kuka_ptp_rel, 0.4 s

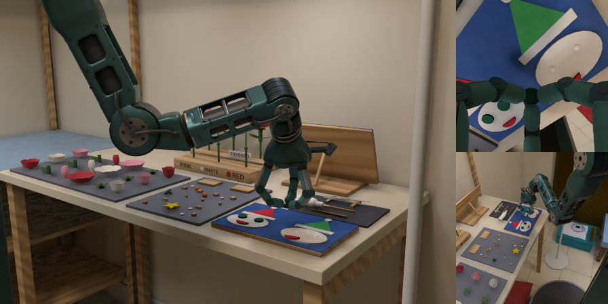R joints 35 16 92 36 -89 120, 459 -188 60, 0 0 -100, -86 -50 0, 15, tips 0 -17 136, 14 8 136, -13 8 136. Torso joints 726. Base. Camera -220 -875 387, 59 78 -21, 79 -61 -2

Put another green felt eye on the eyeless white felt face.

PTP_REL {A1 2.57, A2 2.28, A3 -5.25, A4 0.82, A5 0.93, A6 -3.77}
GRIP(0.8)
